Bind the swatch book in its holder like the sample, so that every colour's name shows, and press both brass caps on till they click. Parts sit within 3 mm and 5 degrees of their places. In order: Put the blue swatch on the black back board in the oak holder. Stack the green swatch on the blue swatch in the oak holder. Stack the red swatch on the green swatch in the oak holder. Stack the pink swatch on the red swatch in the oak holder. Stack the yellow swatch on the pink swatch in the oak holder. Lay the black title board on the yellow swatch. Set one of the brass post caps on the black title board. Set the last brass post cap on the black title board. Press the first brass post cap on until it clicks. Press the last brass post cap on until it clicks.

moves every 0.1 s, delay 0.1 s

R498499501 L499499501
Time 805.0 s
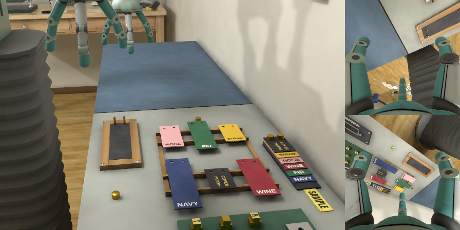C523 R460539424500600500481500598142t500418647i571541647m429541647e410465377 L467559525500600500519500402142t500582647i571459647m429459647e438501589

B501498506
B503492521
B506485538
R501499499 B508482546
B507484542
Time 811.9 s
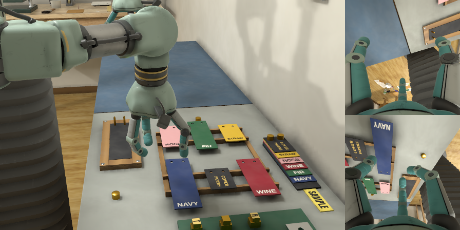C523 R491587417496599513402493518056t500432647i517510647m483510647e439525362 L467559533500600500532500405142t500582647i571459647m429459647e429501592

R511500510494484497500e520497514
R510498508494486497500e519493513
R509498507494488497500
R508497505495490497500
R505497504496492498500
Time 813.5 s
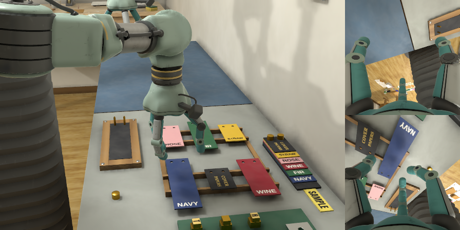C523 R498593421500600500401500487057t500430647i517510647m483510647e450522370 L460559541500600500532500405142t500582647i571459647m429459647e424501599

R499527500 L462498548
R499523500 L468498540
R500517499 L475499530
R500509499 L485500517
R499503500
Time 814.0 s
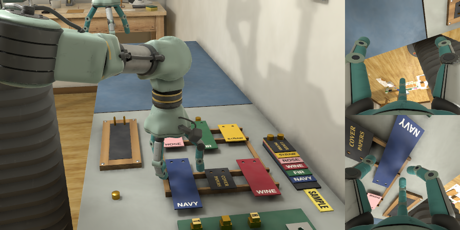C523 R499604421500600500401500487057t500430647i517510647m483510647e452527371 L445559561500600500532500405142t500582647i571459647m429459647e403502617

hold
hold
hold
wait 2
L498498501
L498497502
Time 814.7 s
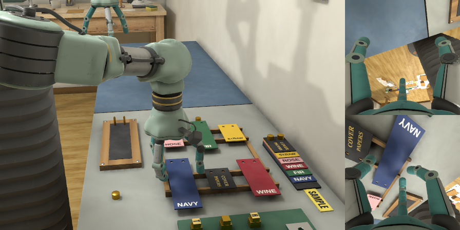C523 R498605421500600500401500487057t500430647i517510647m483510647e452527371 L445559561500600500532500405142t500582647i571459647m429459647e403502617

hold
hold
hold
R500506501t500499500
R500513501
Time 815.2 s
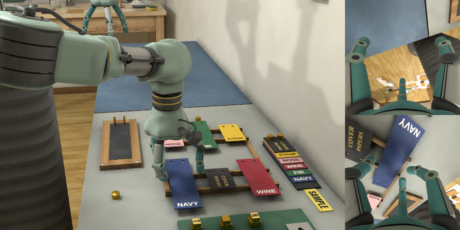C523 R499605421500600500401500487057t500430647i517510647m483510647e452527372 L444559561500600500532500405142t500582647i571459647m429459647e402501617

R499517501
R499515501
L498499500
hold
R498499500i500499500
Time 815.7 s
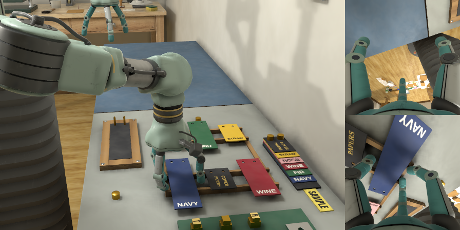C523 R499611421500600500401500487057t500429647i516510647m483510647e453529373 L444559561500600500532500405142t500582647i571459647m429459647e402501617

Ri501499500
hold
Rt500508501i501500500m502499500
Ri498499500
Rm502499500
Rt500505500m502498500
